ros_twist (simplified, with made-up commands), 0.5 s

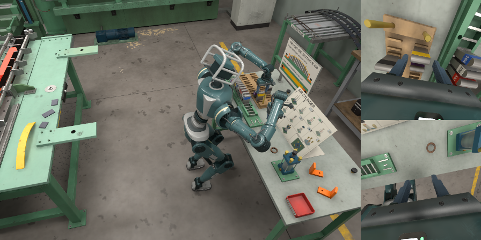R 291 -321 1091, -1 0 -100, 0 -100 0, 54. L 460 94 963, 0 0 -100, -100 1 0, 64. Base. Camera -487 -1217 2229, 14 67 -73, 98 -22 -1

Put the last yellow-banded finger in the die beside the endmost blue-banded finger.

right_twist: {linear: {x: 0.000, y: 0.000, z: 0.000}, angular: {x: 0.00, y: 0.00, z: 0.00}}
right_gripper: {position: 0.054}
left_twist: {linear: {x: 0.001, y: 0.000, z: -0.065}, angular: {x: 0.00, y: 0.00, z: 0.01}}
left_gripper: {position: 0.064}
cmd_vel: {linear: {x: 0.000, y: 0.000}, angular: {z: 0.000}}
